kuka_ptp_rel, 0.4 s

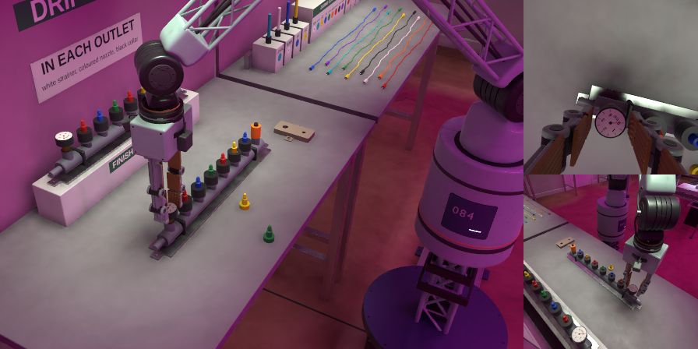R joints 45 45 87 0 47 39, 650 -613 113, 0 0 -100, -99 -11 0, 52. Torso joints 132. Base. Camera 1437 -3 919, -73 -35 -59, -46 89 4

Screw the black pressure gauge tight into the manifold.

PTP_REL {A1 0.12, A2 -0.04, A3 0.09, A4 0.34, A5 -0.15, A6 -35.27}
